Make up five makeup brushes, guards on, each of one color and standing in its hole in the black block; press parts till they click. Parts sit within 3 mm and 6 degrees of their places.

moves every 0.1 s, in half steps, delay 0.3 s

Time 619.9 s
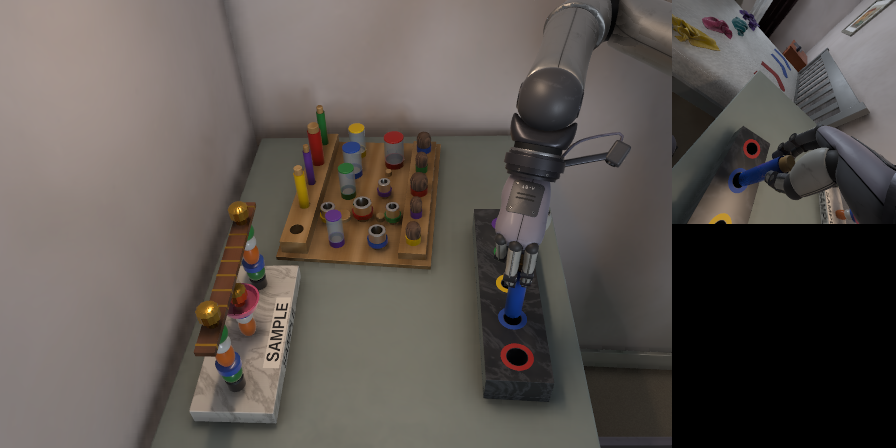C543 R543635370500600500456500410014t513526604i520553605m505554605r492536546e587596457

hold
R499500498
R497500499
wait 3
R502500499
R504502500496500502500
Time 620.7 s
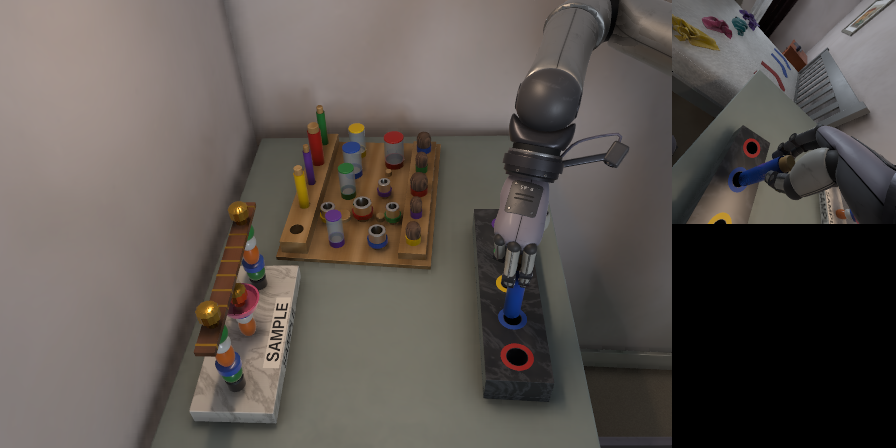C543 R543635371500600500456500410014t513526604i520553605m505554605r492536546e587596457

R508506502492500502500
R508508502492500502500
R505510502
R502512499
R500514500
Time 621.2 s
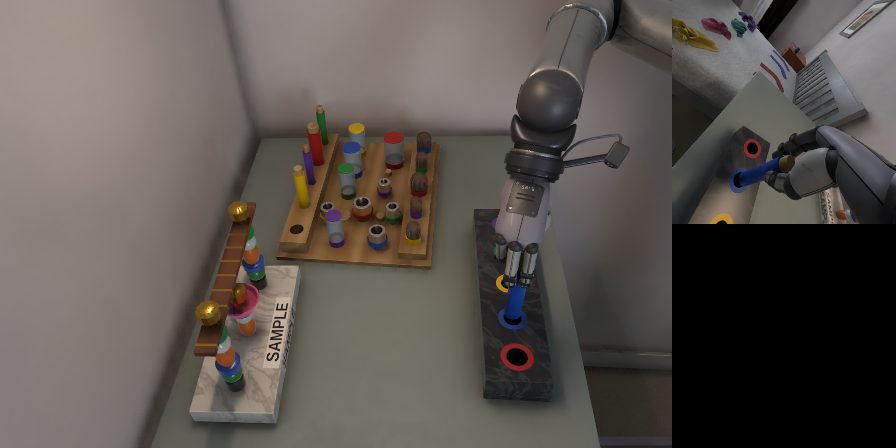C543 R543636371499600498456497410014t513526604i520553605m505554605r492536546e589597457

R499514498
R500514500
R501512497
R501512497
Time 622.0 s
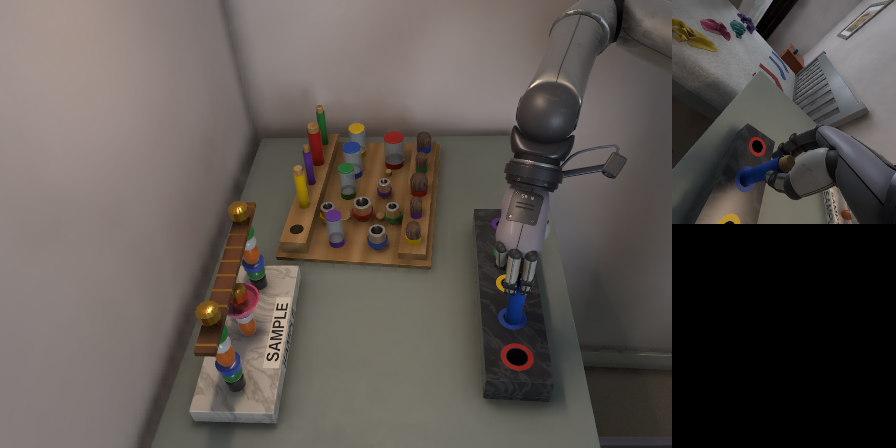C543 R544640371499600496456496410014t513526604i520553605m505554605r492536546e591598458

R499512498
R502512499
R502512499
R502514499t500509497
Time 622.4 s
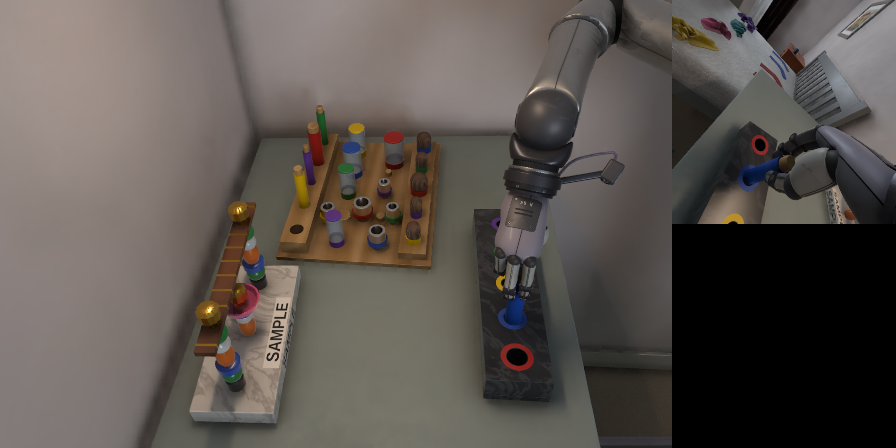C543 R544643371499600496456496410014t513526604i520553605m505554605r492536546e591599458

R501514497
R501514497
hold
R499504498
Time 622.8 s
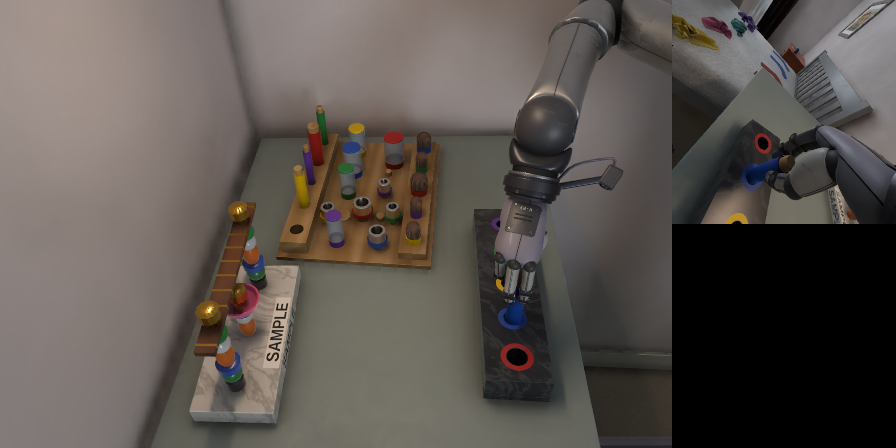C543 R544645371499600496456496410014t513526604i520553605m505554605r492536546e591599458

hold
hold
hold
R501500497t500506499i500496499m500497499
Rt500502500i500499500m500499500
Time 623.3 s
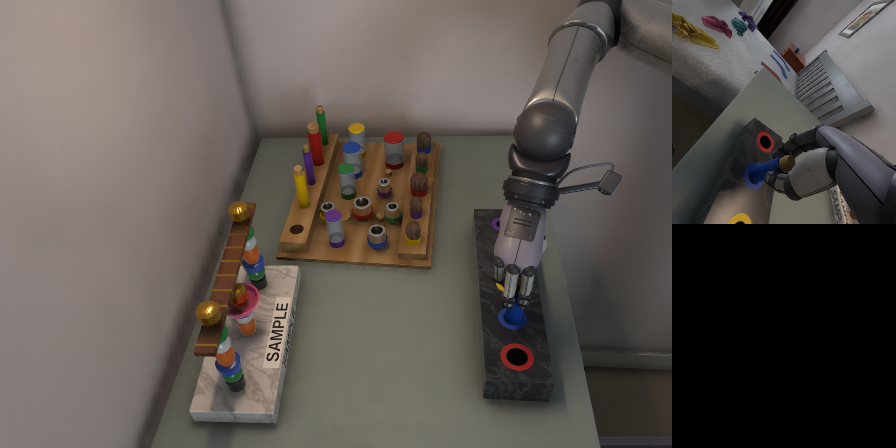C543 R544646371499600496456496410014t512526604i520553605m505554605r492536546e591600458

Rt500499500i500501500m500501500
Rt500498500i500503500m500502500
Rt500497500i500504500m500504500
Rt500496500i500506500m500505500
Rt500495500i500506500m500505500r500499504
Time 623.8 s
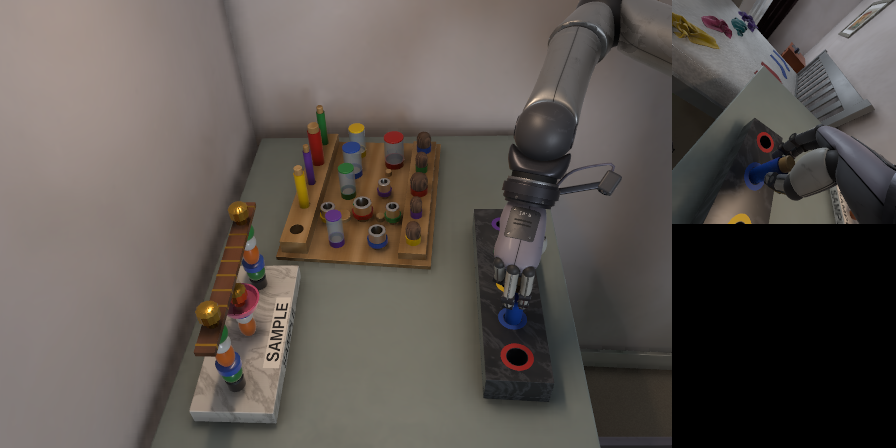C543 R544646371499600496456496410017t512525604i520554605m505555605r492536546e591600458

Rr500498505
Rt501497500r500498506
Rr500499505
R500496500r500500504
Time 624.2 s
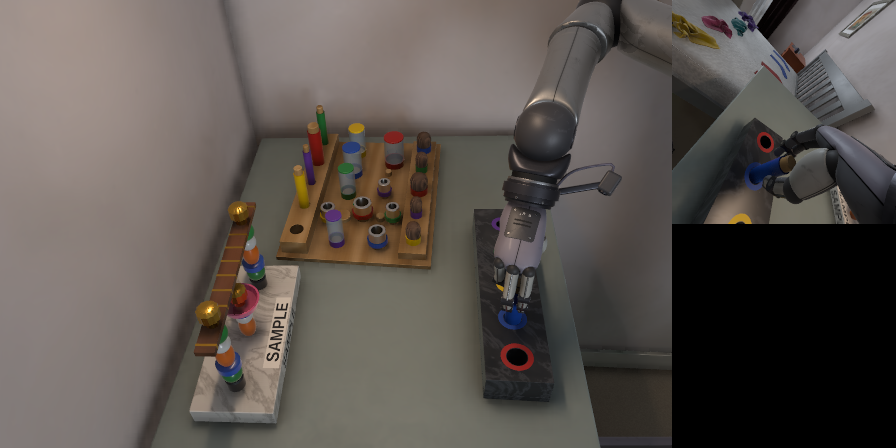C543 R544646371499600496456496410027t512520604i520560605m505560605r492535548e591600458

R500482500t500499500
R495462503500502500500t500501500i500499500m500499500e503496501
R484434513500508500500
R470416525500516500500
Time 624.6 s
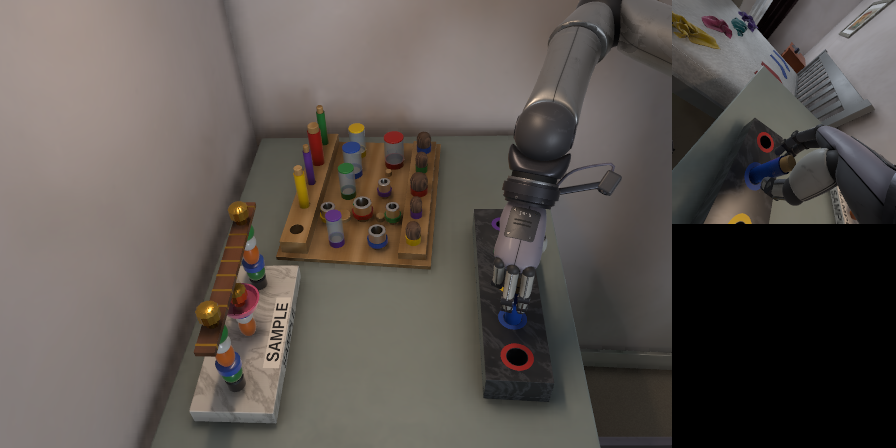C543 R544646371499600496456496410030t513518604i520561605m505561605r492534555e591600458

R449410548500526500500
R429416566500536500500
R412432581502544499500t500499500
R404448588502548499500
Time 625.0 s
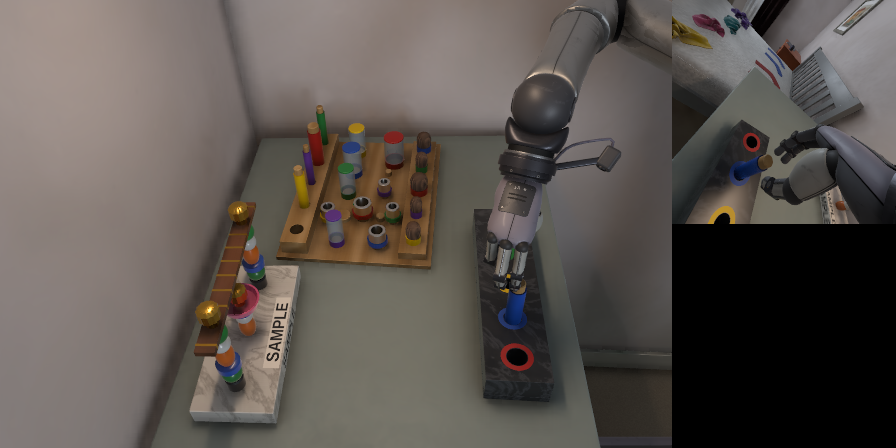C543 R541636374498600496451496413029t513519604i520560605m505560605r492534555e592598458

R402466591502550499500
R400478592502552499500
R400488592502552499500
R400496592502552499500e477506494
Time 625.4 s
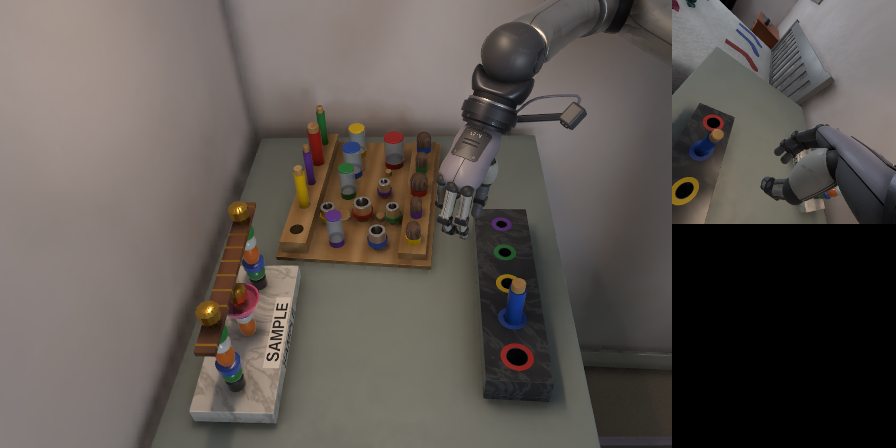C543 R527626387498600497432497427029t513518604i520560605m505560605r492534555e593594459

R400500592502550499500
R400504592502550499500
R400508592502550499500
R400510592502552499500
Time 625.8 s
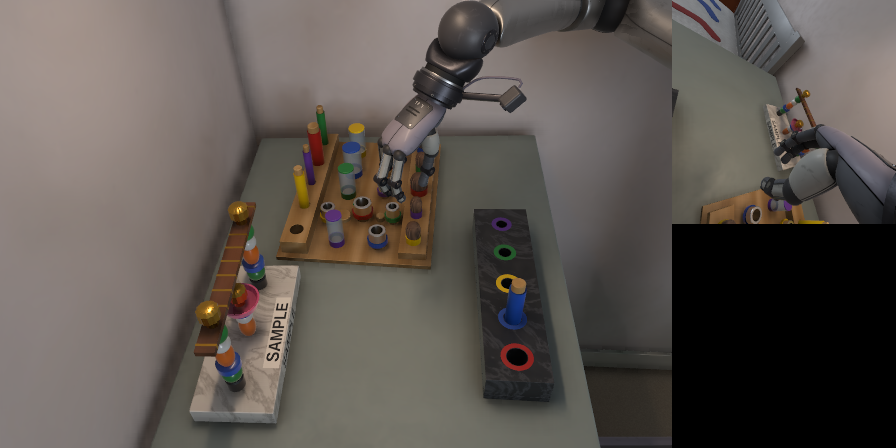C543 R511623402498600498414498449029t513518604i520560605m505560605r492534555e591594458

R400512592503552501500
R402516591503552501500
R402524591503550501500e439508467
R406530587503548501500
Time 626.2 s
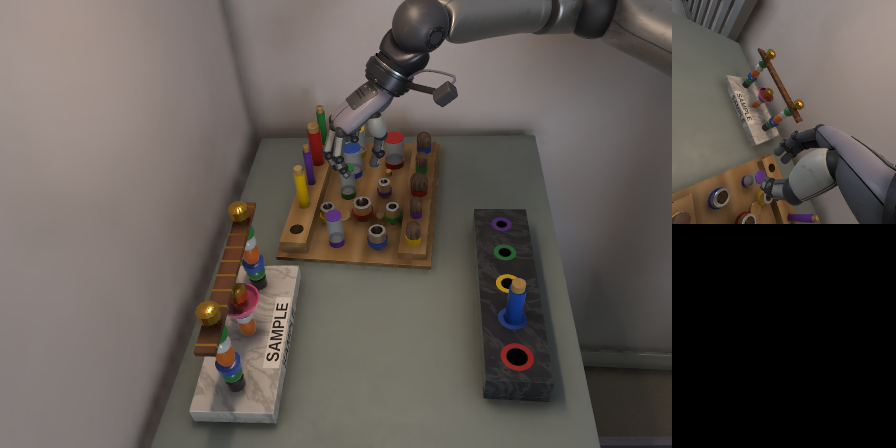C543 R495625417499600498403499475029t513518604i520560605m505560605r492534555e585594456

R418540576503542501500
R433544561503534501500
R456544540503522501500
R473538521503514501500
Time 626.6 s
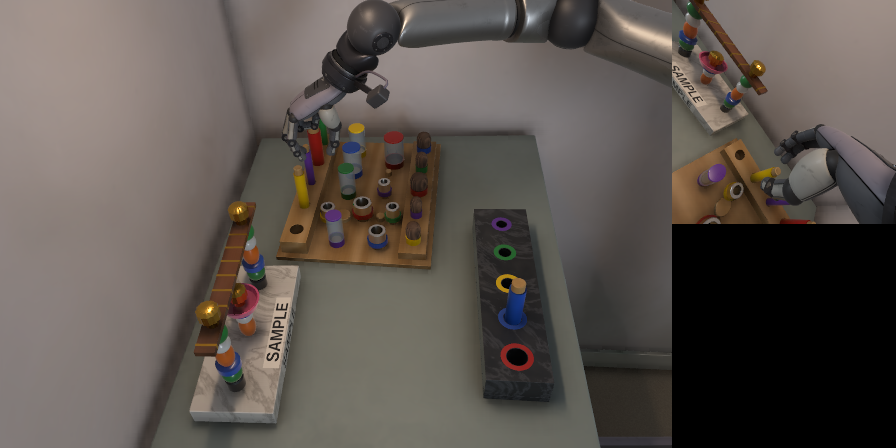C543 R479629432500600499400500503029t513518604i520560605m505560605r492534555e576595451

R489526508
hold
hold
hold
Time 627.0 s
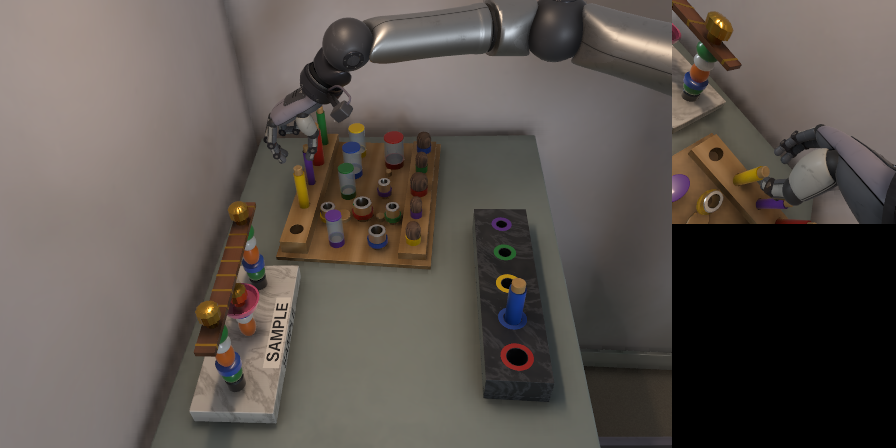C543 R471636439500600500401500516029t513518604i520560605m505560605r492534555e569596446

hold
hold
hold
R504496498
R505496497
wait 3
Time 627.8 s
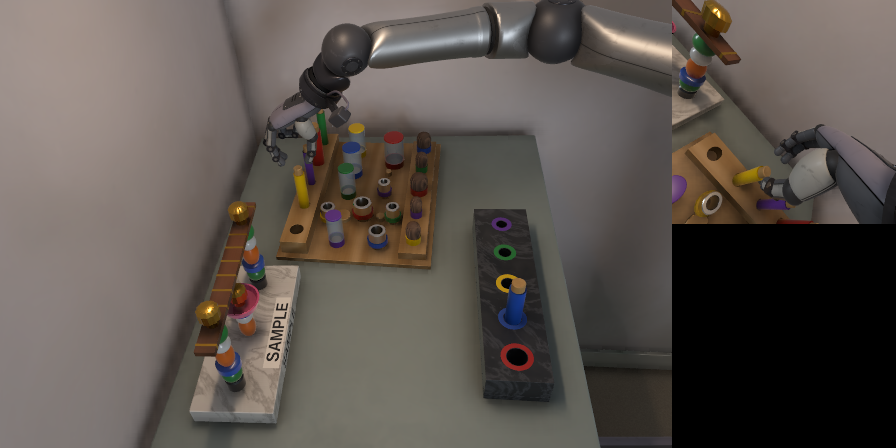C543 R471637440500600500401499516029t513518604i520560605m505560605r492534555e569597445

R501500497
R499508498
R499518498499500498500
R501528497
R501536497
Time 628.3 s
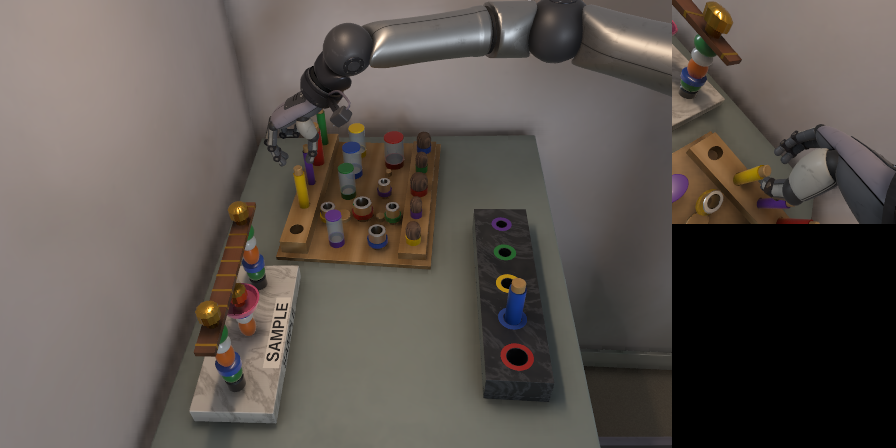C543 R471637440500600500401499516029t513518604i520560605m505560605r492534555e569597445

R502542499
R502542499t500504500i500495500m501496500
R502532499t500510500m501495500
Rt500505500i500494500m500495500
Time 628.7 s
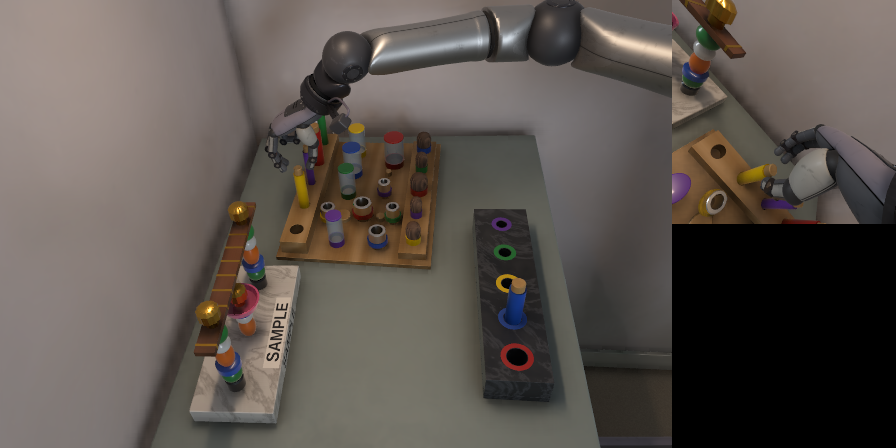C543 R471641439500600500401500516029t513518604i520560605m505560605r492534555e568598445

R501508497t500504500i500494500m500495500
Rt500503500m500495500
Rt500504499i499498499m500498499
Rt500509498i499497499m500497499r500500498
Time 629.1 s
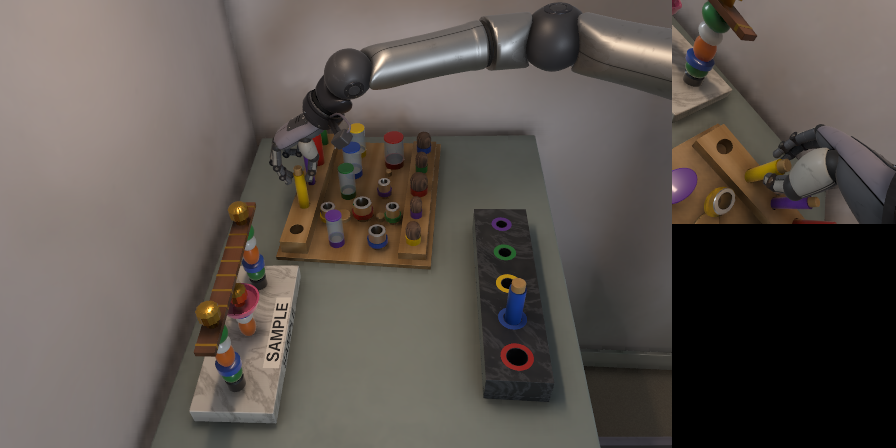C543 R471647440500600500401500516018t513525604i520555605m506555605r492534555e568600445

Rt501511497i499496499m499496498
R502496499i500495499r500500497
R504482498t501510497i499494498m500494498e501502502
R505462497500498500500r500500498
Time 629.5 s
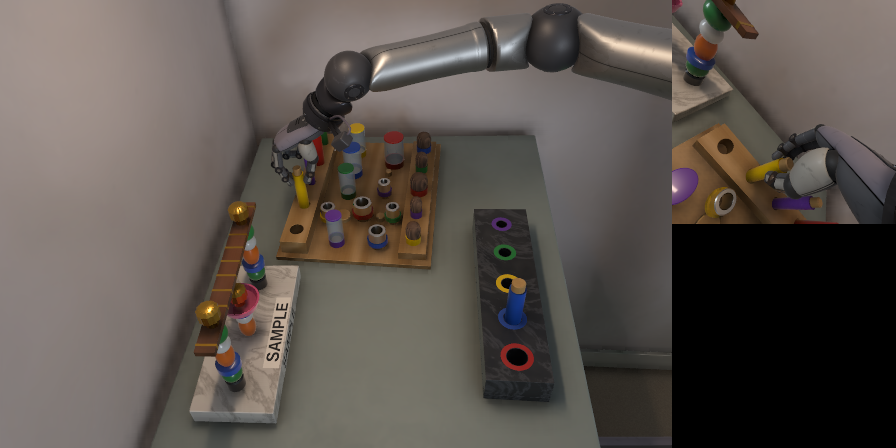C543 R471647439500600500401500516013t513526604i520552605m506553605r492534555e568600445

R511430492500494500500t500508497i499495498r500500498
R521404484500490500500t500508498r500500498
R540388469500482500500i500496499r500500498
R560388456500472500500r500500498
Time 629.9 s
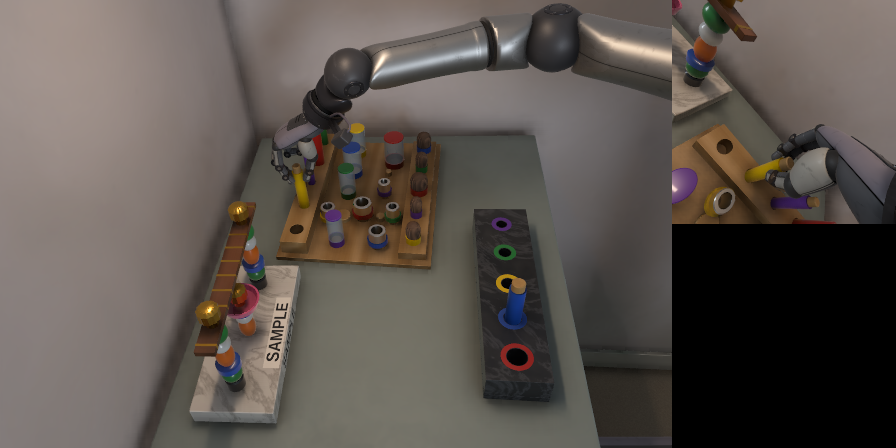C543 R471645439500600500401500516011t513528604i520551605m505552605r492534552e569600445

R582404440500462500500e555482539
R595426431500454500500t501511497i499496499r500501498
R603452425500450500500
R606472423500448500500
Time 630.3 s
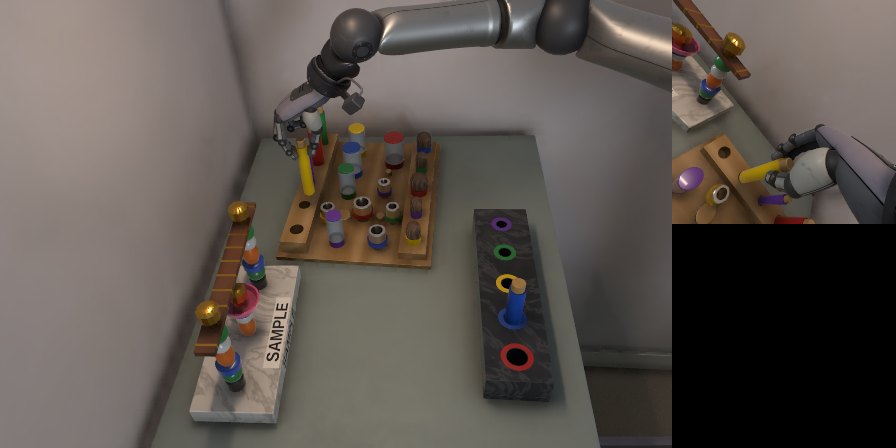C543 R476630436500600500400500508011t512527604i520550605m506552605r492534549e572594448

R607488420499448498500r500501499
R607500420499448498500
R607508420499448498500
R607514420499448498500
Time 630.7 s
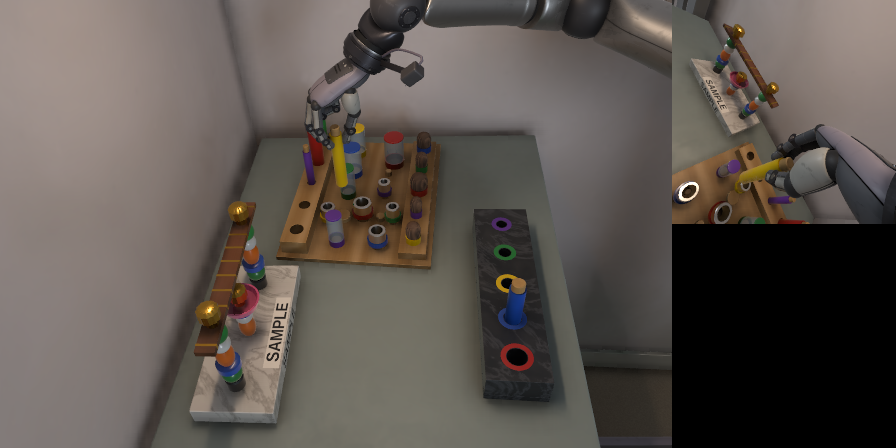C543 R491620425500600500402500482011t513528604i520551605m506552605r492535547e582593454

R607518420499448498500
R607520420499448498500
R605524421499448498500
R605526421499450498500
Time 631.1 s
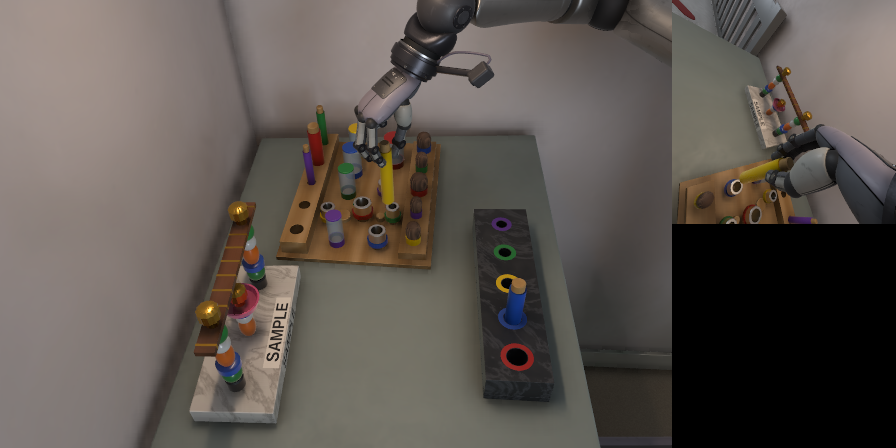C543 R508620412500600501411500455011t513528604i520551605m506552605r492536547e592593458

R605530421497450499500
R602534423497450499500
R593538432499454498500
R578542442499462498500
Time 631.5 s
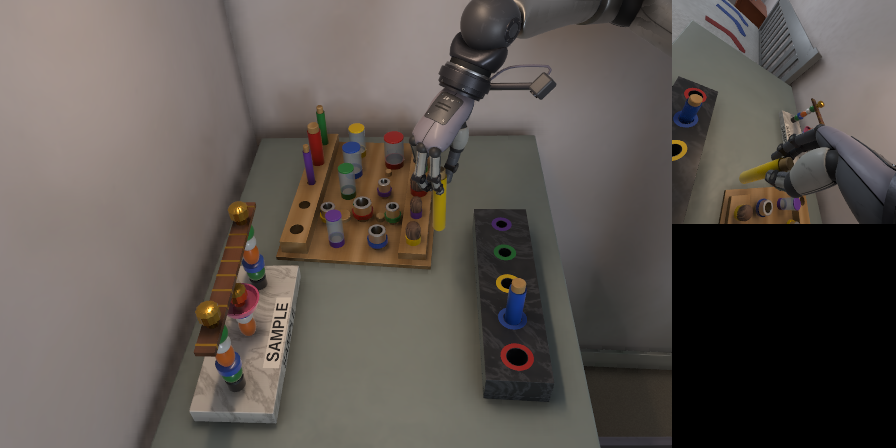C543 R525624400500600501427500431011t513528604i520551605m506552605r492536547e599593460

R557540458500472500500
R537536471
R519524485500492500500
hold
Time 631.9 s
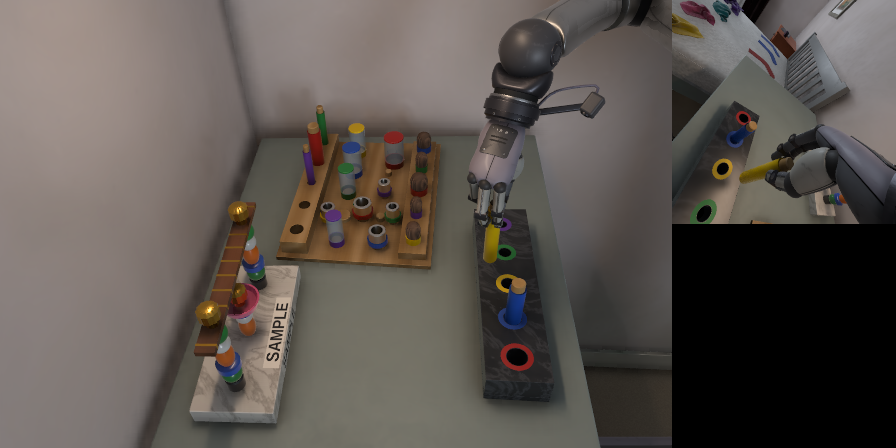C543 R540630389500600500447500415011t513528604i520551605m506552605r492536547e603594461

hold
hold
hold
hold
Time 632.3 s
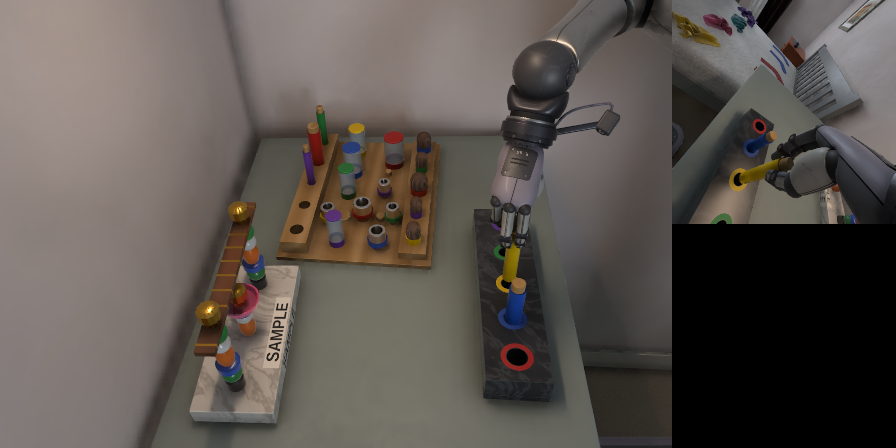C543 R545635386500600500454500411011t513528604i520551605m506552605r492536547e604595461

hold
R497500499
Rt502510497
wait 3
R501502497
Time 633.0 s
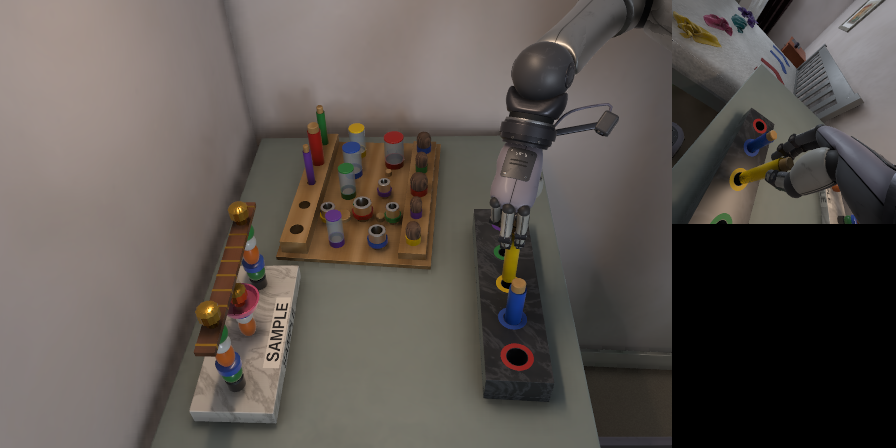C543 R545635386500600500454500411011t513528604i520551605m506552605r492536547e604595461

R502506499498500501500
R502510499
R503512501
R502514499
R502514499
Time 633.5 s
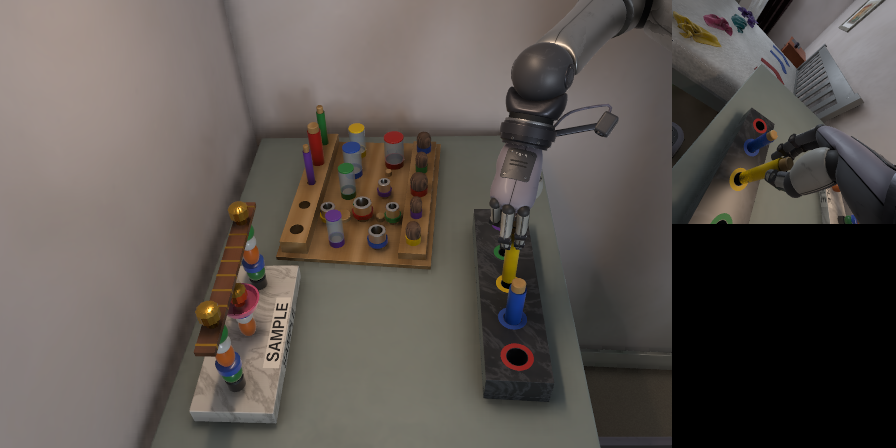C543 R545635386500600500454500411011t513528604i520551605m506552605r492536547e604595461

R501514497
R501512497
R499512498
R499512498
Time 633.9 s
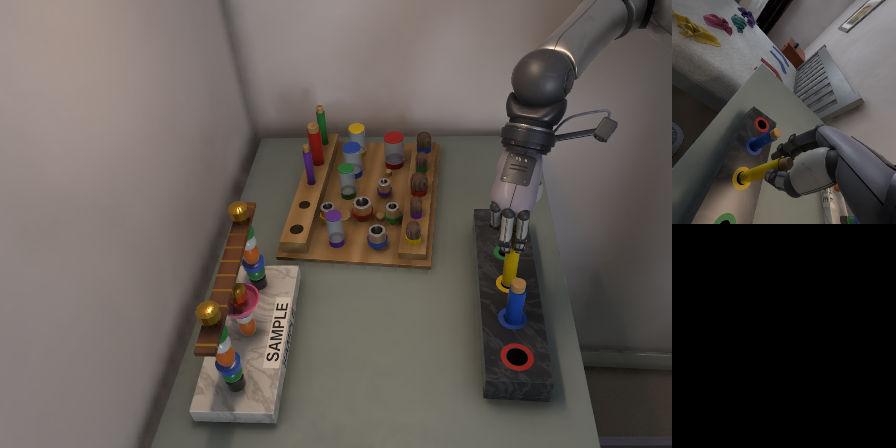C543 R545638386500600499454499411011t513528604i520551605m506552605r492536547e605595461

R499512498
R501514497
R501514497
R501514497
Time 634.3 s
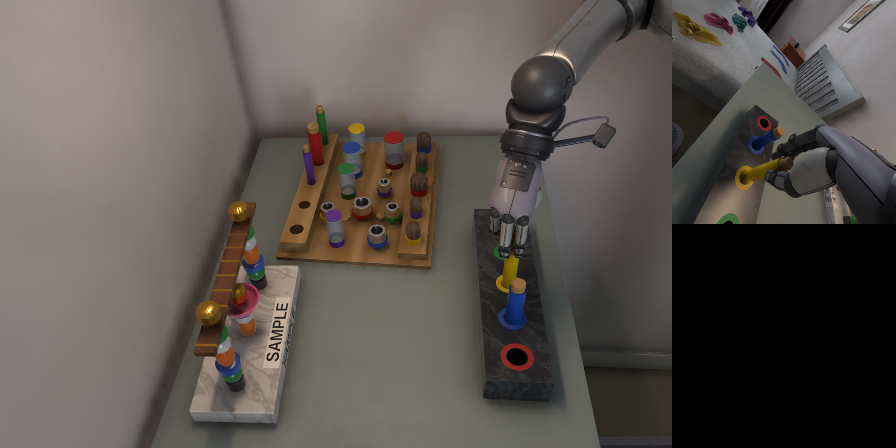C543 R545640386500600499454499411011t513528604i520551605m506552605r492536547e605595461

R499512498
R499512498
R499512498
R501512497
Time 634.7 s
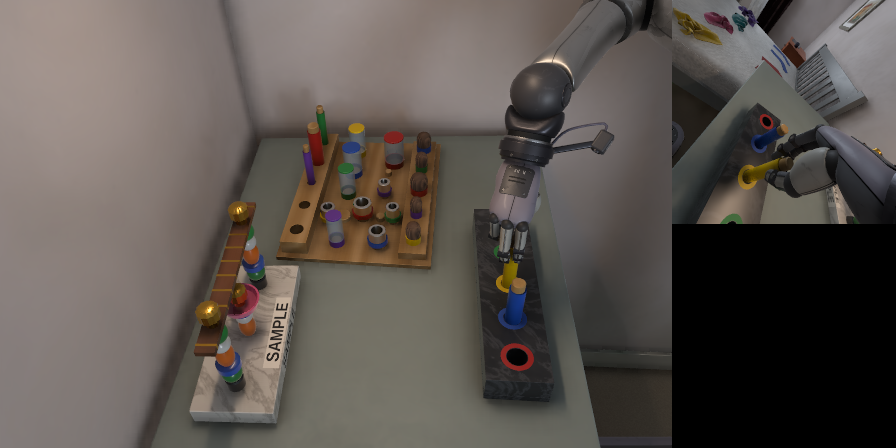C543 R545642386500600499454499411011t513528604i520551605m506552605r492536547e604596461

R501514497
R501514497
hold
R500506500
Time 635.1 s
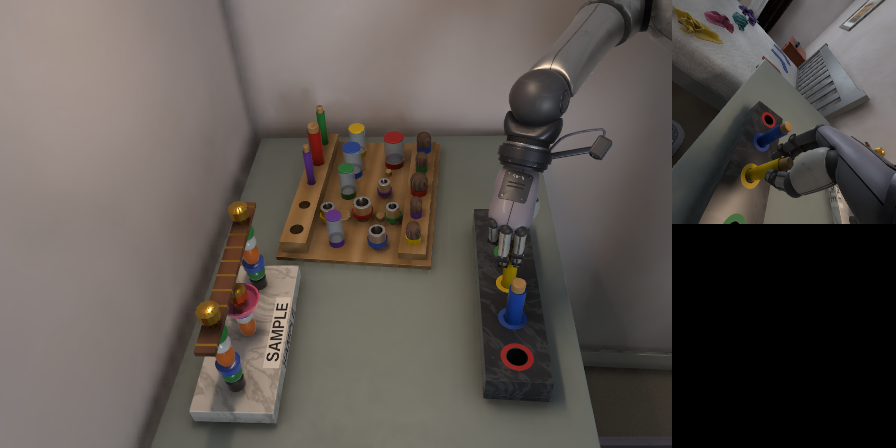C543 R545644386500600499454499411011t513528604i520551605m506552605r492536547e604596461

hold
hold
R501500497
hold
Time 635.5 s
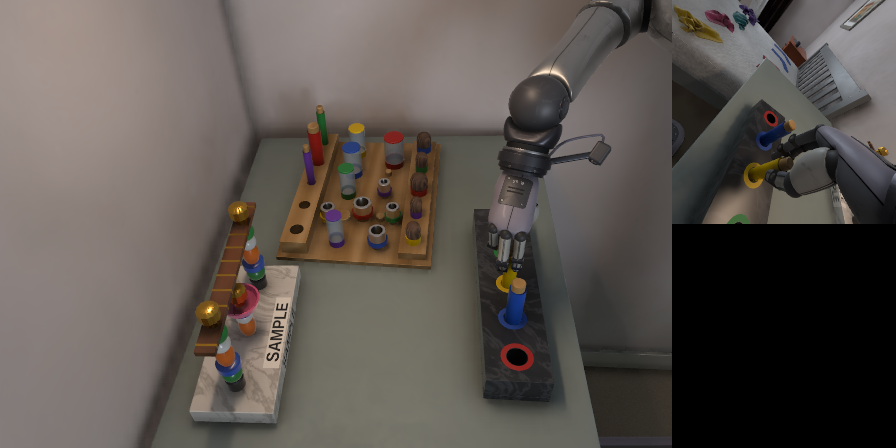C543 R545646386500600499454499411011t513528604i520551605m506552605r492536547e604596461

hold
Rt500508498i499496499m499496499
Rt500503499i500499499m500499499
Rt500499500i500501500m500501500
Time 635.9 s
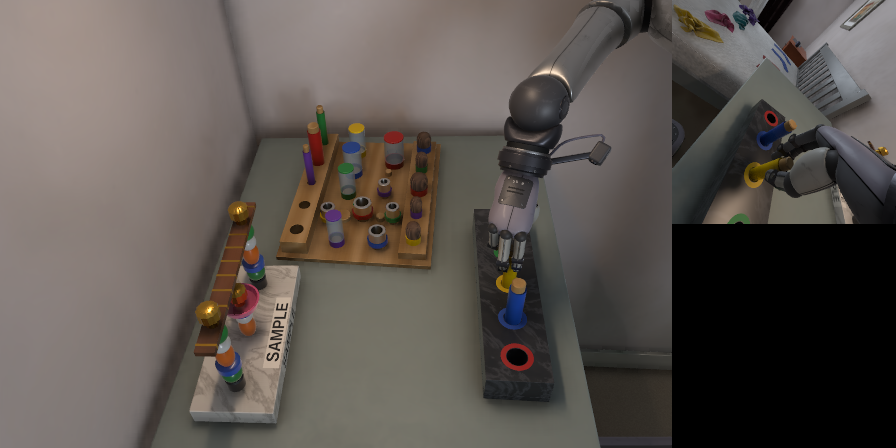C543 R545646386500600499454499411011t513528604i520551605m506552605r492536547e604596461

Rt500498500i500502500m501502500
Rt500497500i500503500m500503500
Rt500496500i500504500m500504500
Rt500494500i500507500m500506500r500499504
Rm500504500
Rr500500505
Rr500499505
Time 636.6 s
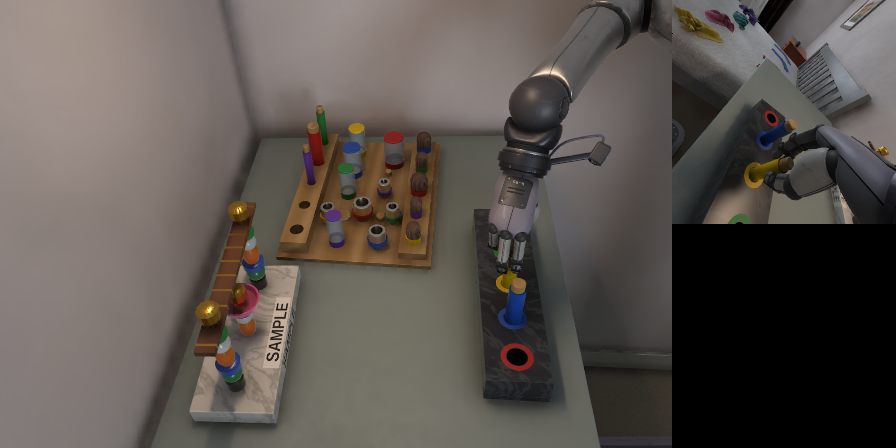C543 R545646386500600499454499411018t513524605i520554605m506556605r492536547e604596461

R499496498r500499504
R497484499r500499503
R496466502500502500500t500496500i500503500m500504500
R487440514500508500500
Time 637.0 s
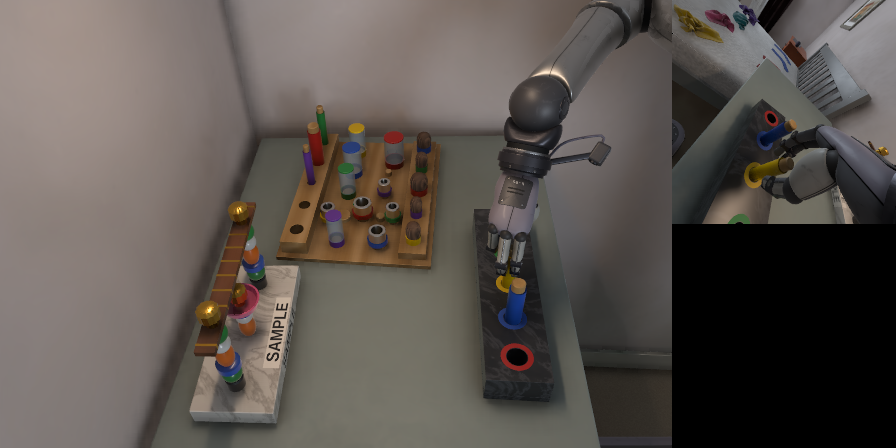C543 R545646386500600499454499411027t513520605i520560605m506560605r492535552e604596461

R477420528500514500500
R456412553500526500500
R439418573500536500500
R426434587500544500500
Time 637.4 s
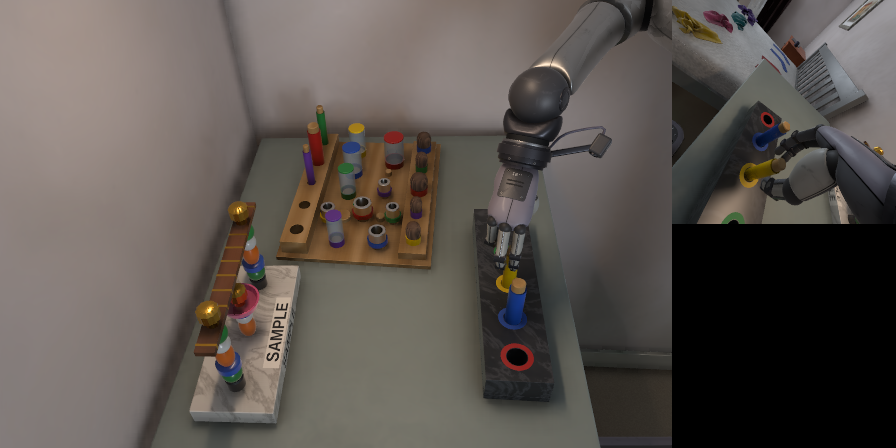C543 R544642387500600499453499412032t513517605i520562605m506562605r492534555e605596461

R420452595500548500500
R417468599500550500500e496502500
R417480599502552499500e489504501
R417490599502552499500e484504500
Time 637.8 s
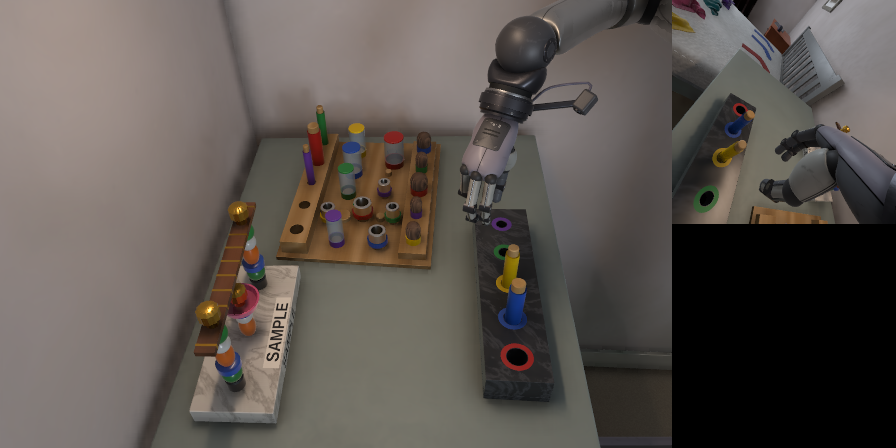C543 R536629397499600499438499421035t513516604i520563605m506563605r492534555e607594462

R417496599502550499500e477502499
R417500599503550501500e474502498
R417504599503550501500e469504496
R417506599501550502500e462506493
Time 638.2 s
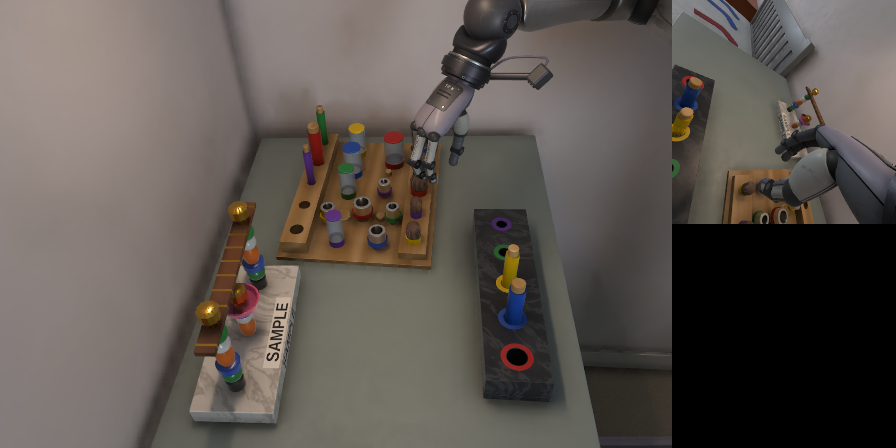C543 R523625413500600499419499442035t513516604i520563605m506563605r492534555e605594462

R417510599500550500500
R417510599501552502500
R417512599503552501500
R417514599503552501500
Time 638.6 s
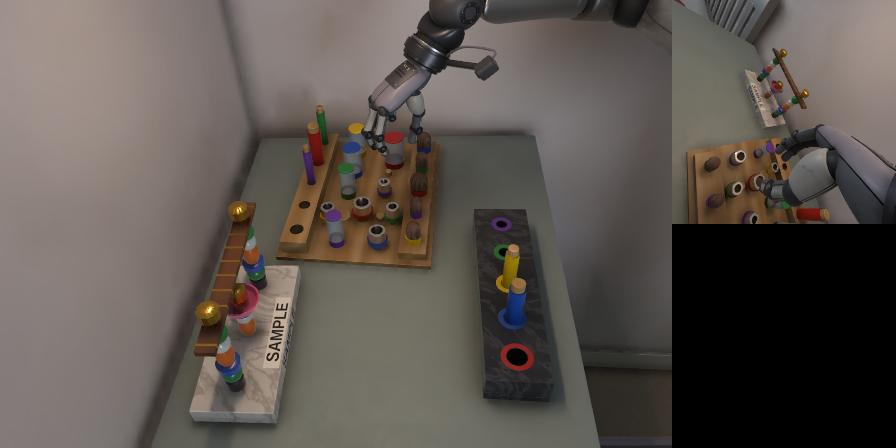C543 R509625429500600499406500466035t513516604i520563605m506563605r492534555e600594461

R417516599503550501500
R417520599503550501500
R420524595503548501500e422506465
R428528586503544501500e425508461
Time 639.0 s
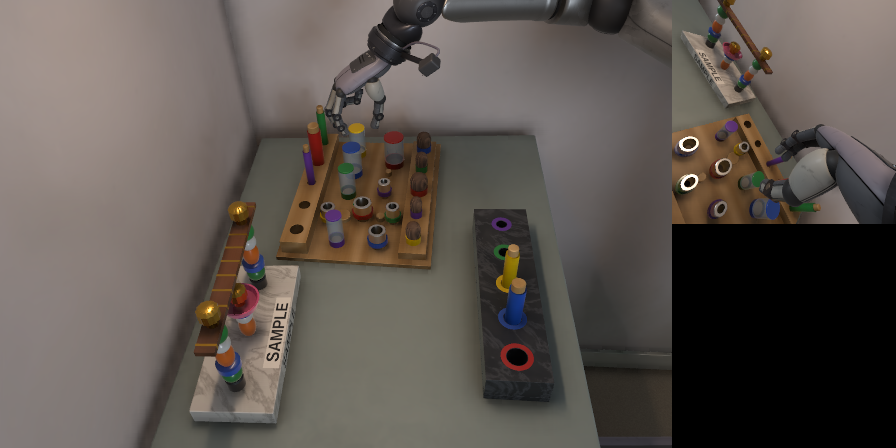C543 R496627446500600499400500495035t513516604i520563605m506563605r492534555e592595458

R439532573503538501500e429512456
R458532552503528501500
R472532533501518502500
hold
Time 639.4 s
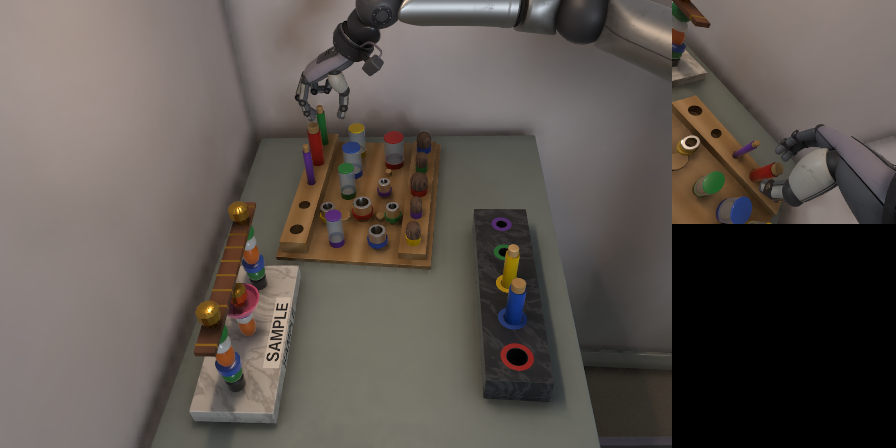C543 R483631462500600500402500521035t513516604i520563605m506563605r492534555e580595453

R496510505
hold
R501500497
hold
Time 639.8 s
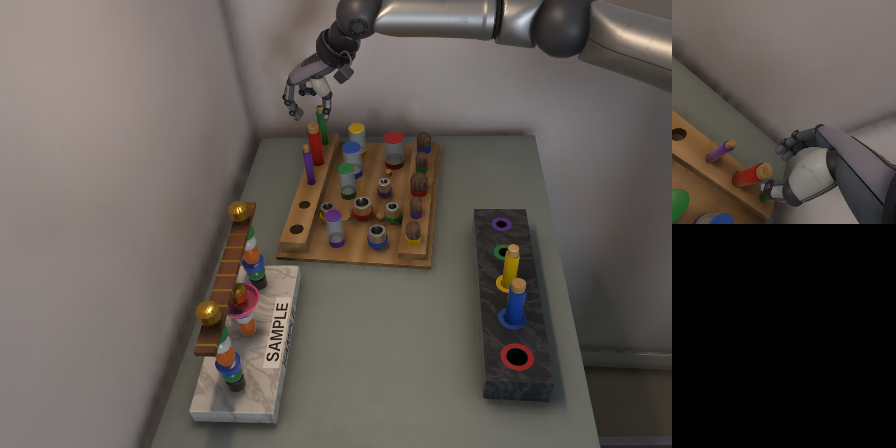C543 R477636469500600500406500534035t513516604i520563605m506563605r492534555e572597448

hold
R501508497502500499500
R501518497502502499500
R501528497
R502536499
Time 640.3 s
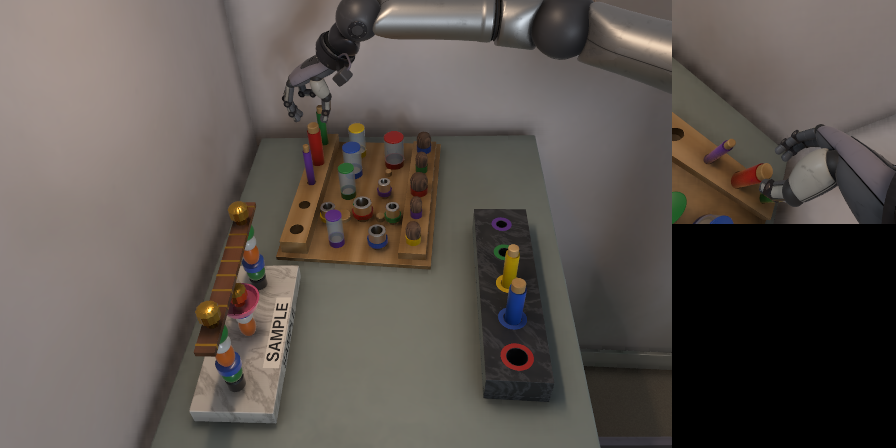C543 R477637469500600500406500534035t513516604i520563605m506563605r492534555e572597448

R502538499500500500500
R502538499t500505500i500496500m500496500
R503530496t500506500i500495500m500495500
R501520497t500506500i500495500m500495500
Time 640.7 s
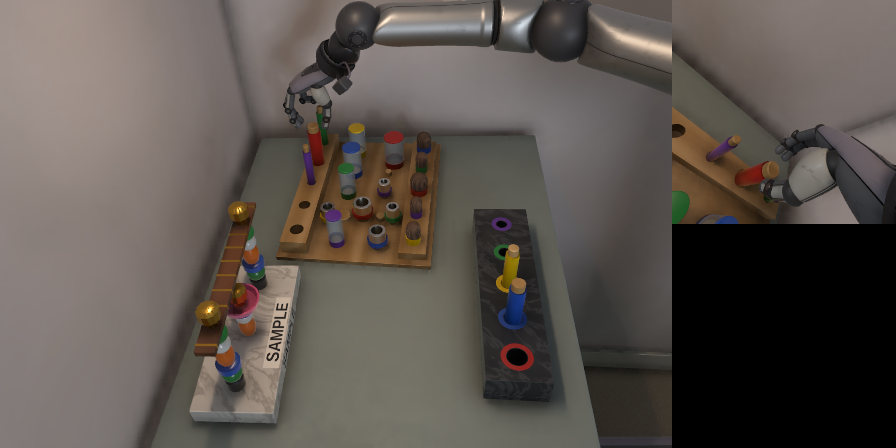C543 R476641469500600501406500535035t513516604i520563605m506563605r492534555e572598448

Rt500505500i500495500m500495500
Rt500504500i500495500m500495500
Ri500499500m500499500
Rt500507498i499497499m500498499r500500499
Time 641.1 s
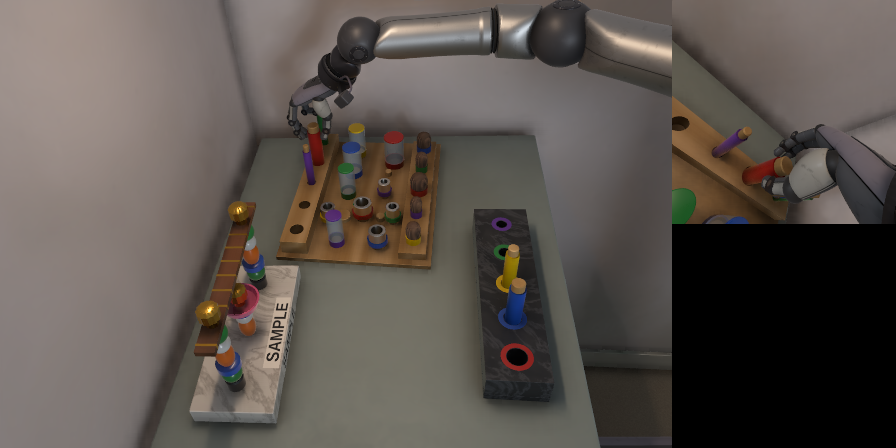C543 R477647469500600500406500535025t513521605i520558605m506559605r492534555e572600448

Rt501511497i499496499m499496498r500500497
R503494496
R503480496t501510497i499494498m500494498
R504462495r500500498
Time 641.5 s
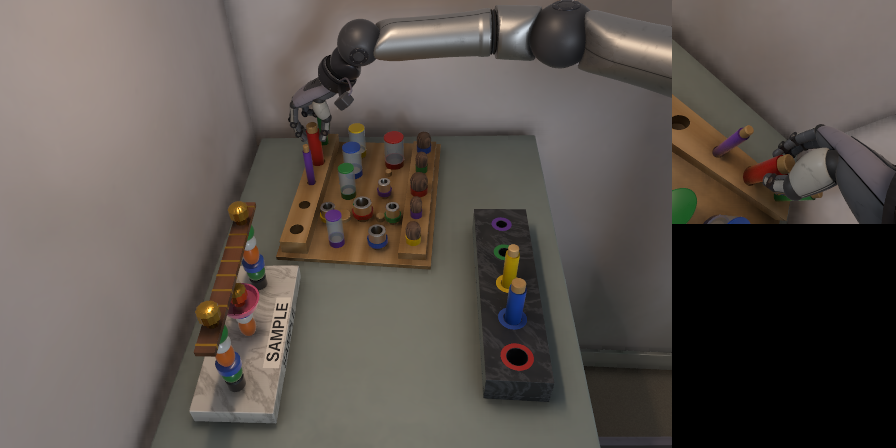C543 R477647469500600500406500535020t513524605i520555605m506556605r492534555e572600448

R509434486r500500498
R515410474r500500498
R526394452e530472522
R540390431500498500500r500500498
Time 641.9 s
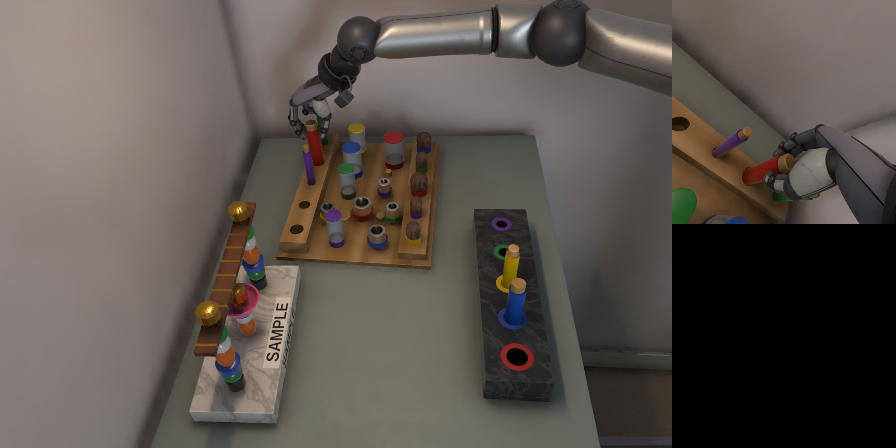C543 R477645469500600500406500535018t513525604i520555605m505555605r492534552e572599448

R552400411
R561414394
R567434384r500501498
R573450377499498498500
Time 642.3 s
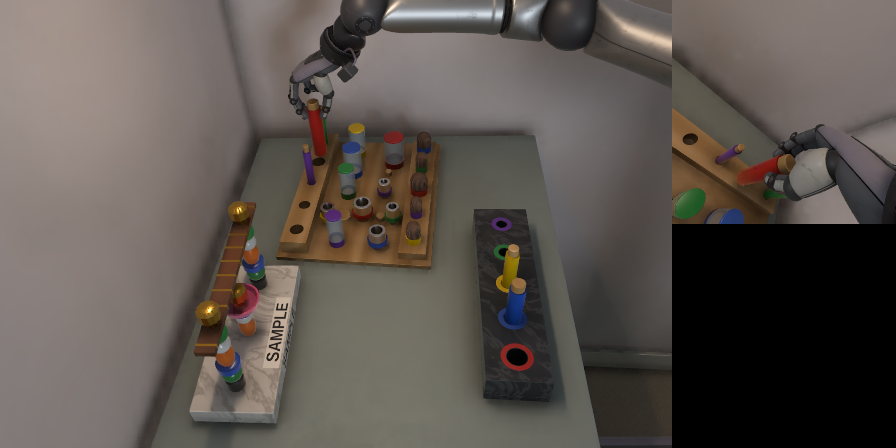C543 R480630463500600500406500534018t513525604i520555605m506555605r492534550e576595451

R574464372
R575474369499496498500e518498508
R575482369r500501500
R575486369
